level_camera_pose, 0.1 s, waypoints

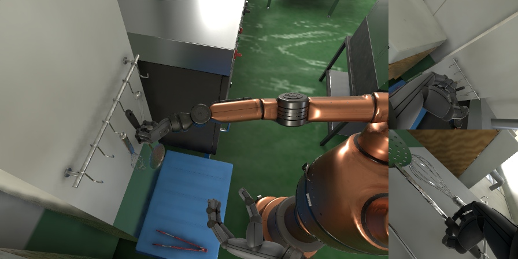R -194 716 404, -93 14 35, -36 -8 -93, 8, tips 13 24 91, 15 52 93, 6 38 53, -8 35 73. L 57 428 101, -27 -9 96, 83 -53 18, 46, tips 12 -10 104, 18 -68 105, 3 -68 105, -11 -69 102. Camera 2175, 0 87 49, 100 0 0
R452679351407514535464492407008t500500500i500500500m500500500r500500500 L514607275473491596583447518046t500500500i500500500m500500500r500500500

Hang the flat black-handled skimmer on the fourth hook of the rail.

R452679351407514535464492407017t500493500i500508499m500499501r500499498 L514607275473491596582446518046i500500499
